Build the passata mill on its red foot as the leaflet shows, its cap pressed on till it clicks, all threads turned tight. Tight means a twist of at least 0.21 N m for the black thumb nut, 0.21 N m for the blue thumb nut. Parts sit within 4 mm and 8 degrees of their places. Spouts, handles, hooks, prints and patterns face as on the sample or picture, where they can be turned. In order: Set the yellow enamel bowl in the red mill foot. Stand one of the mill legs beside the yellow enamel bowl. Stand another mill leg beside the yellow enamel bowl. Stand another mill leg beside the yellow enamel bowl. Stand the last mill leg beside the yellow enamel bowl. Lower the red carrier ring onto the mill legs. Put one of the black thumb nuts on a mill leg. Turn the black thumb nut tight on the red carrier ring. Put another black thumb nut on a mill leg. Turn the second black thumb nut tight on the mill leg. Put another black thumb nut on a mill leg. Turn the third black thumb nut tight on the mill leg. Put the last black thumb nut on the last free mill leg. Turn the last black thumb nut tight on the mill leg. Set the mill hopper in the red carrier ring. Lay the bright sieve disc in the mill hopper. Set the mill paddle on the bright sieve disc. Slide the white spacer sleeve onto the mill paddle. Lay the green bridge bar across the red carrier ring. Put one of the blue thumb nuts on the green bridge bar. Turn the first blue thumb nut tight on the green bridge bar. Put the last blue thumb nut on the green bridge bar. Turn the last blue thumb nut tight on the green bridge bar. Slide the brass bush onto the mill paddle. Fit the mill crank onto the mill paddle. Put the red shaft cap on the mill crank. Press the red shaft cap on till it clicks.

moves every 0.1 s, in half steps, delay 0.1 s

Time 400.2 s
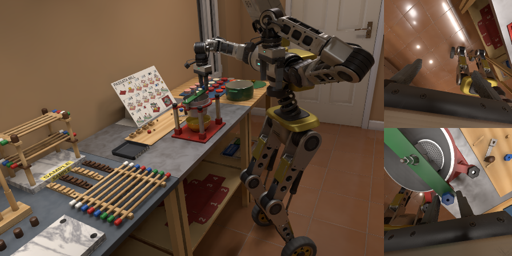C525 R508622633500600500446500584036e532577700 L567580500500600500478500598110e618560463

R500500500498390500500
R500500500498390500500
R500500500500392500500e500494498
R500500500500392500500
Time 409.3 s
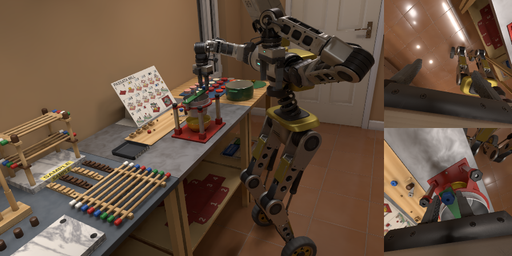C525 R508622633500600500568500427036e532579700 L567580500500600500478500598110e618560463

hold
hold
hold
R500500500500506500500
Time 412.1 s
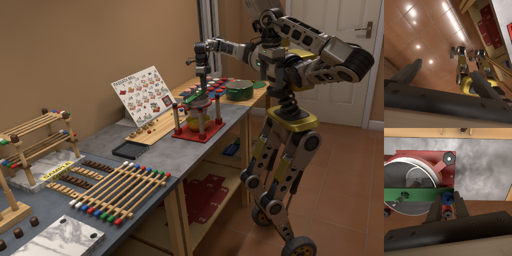C525 R508622633500600500531500595025e533577700 L567580500500600500478500598110e618560463

hold
R500500500500502500511
hold
hold
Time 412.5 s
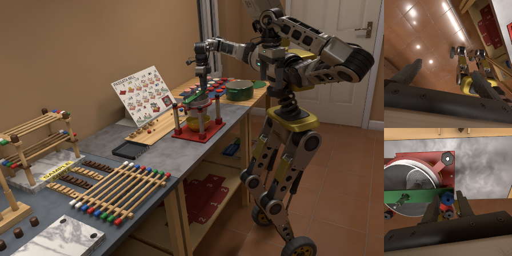C525 R508622633500600500533500594036e533577700 L567580500500600500478500598110e618560463

hold
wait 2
R500484500
R500470502
R495460507500494500500
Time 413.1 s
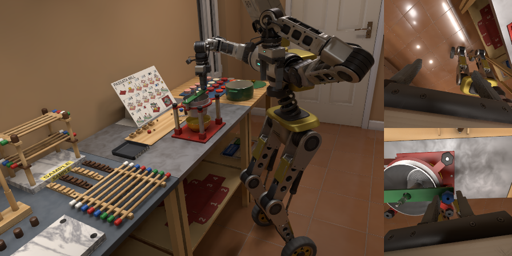C525 R508620633500600500533500594036e533576700 L567580500500600500478500598110e618560463

R487460516500488500500
R470484539500482500500
R452510564500478500503
R443530579500476498500
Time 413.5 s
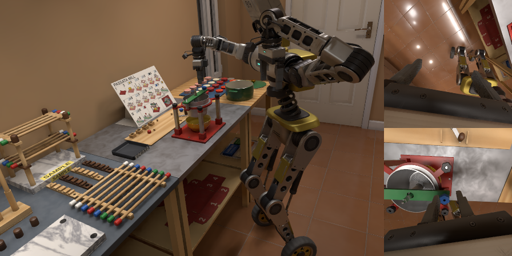C525 R503614640500600500523500597036e535576701 L567581500500600500478500598110e618560463

R441542581500476500500
R441552579502476500500
R443558577502478500500
R446564574500478502500
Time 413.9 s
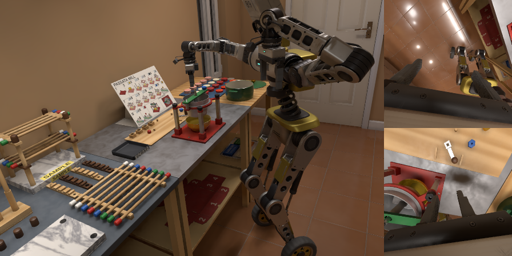C525 R490624657501600500505500600039e541580706 L567580500500600500478500598110e618560463

R446568572500476502500
R449572568502476502500
R450576564502476502500
R452580562500476502500
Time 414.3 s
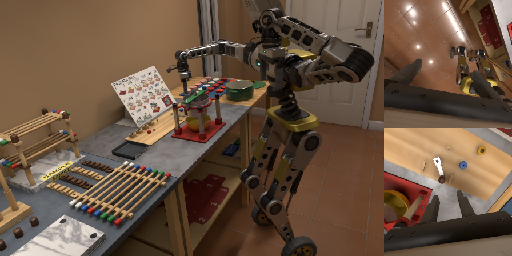C525 R478639673500600500487500599039e543583706 L567580500500600500478500598110e618560463

R455582559500476502500
R463584546502478502500
R472582533502480502500e470508484
R485564518500486500500e476502487
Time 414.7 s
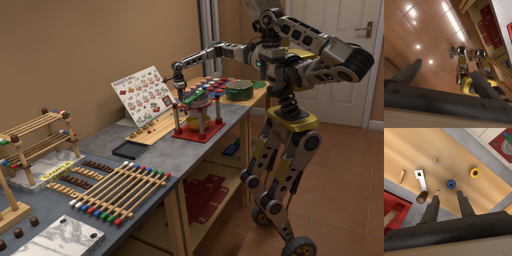C525 R470658685500600500470500595039e538585704 L567580500500600500478500598110e618560463

R495540505
R498518500
hold
hold
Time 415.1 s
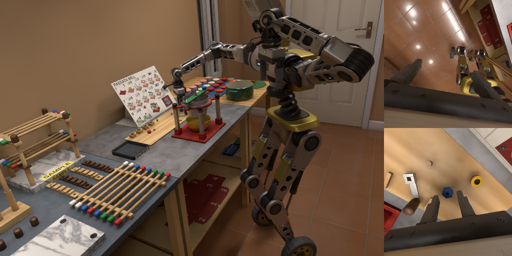C525 R468665686500600500466500594039e534586702 L567581500500600500478500598110e618560463

hold
R500512500
R500526500
R500530498
R500526498
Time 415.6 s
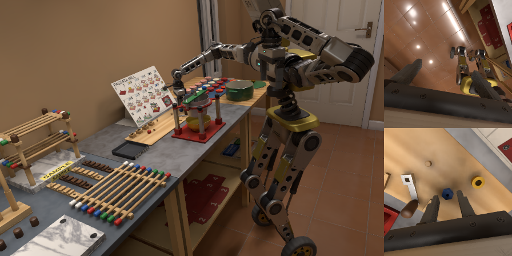C525 R468668686500600500466500594039e533586701 L567580500500600500478500598110e618560463

R500518500
R500510500
hold
hold
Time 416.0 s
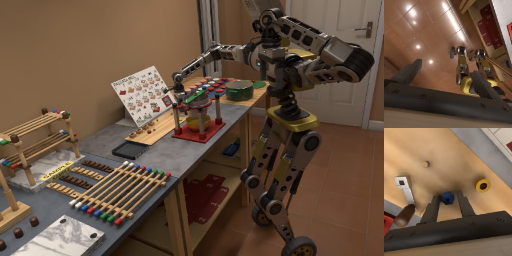C525 R468672686500600500466500594039e532587700 L567580500500600500478500598110e618560463

R500498500500500502461
hold
hold
hold
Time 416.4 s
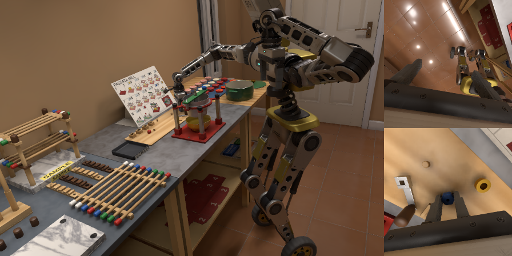C525 R468672686499600500466500594026e533587700 L567580500500600500478500598110e618560463

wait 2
R500486500500498500500
R500470498500492500500
R503450484500472500500
R506434467500452498500
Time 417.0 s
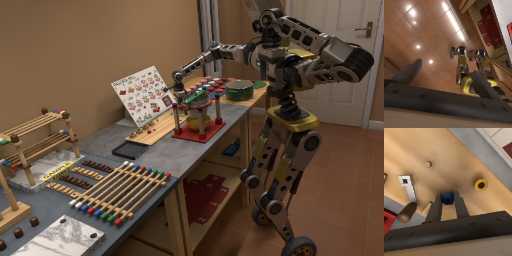C525 R468669686499600500464500593026e534587701 L567580500500600500478500598110e618560463

R508424447500438498500
R513426429500432500500
R514428421500430500500
R513430419500430498500
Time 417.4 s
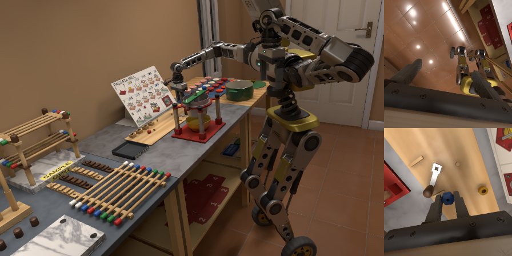C525 R470655677500600500432500573026e536584703 L567580500500600500478500598110e618560463

R513432417500432498500
R513434417498432500500
R513436415498430500500e470476476
R514438413500430498500
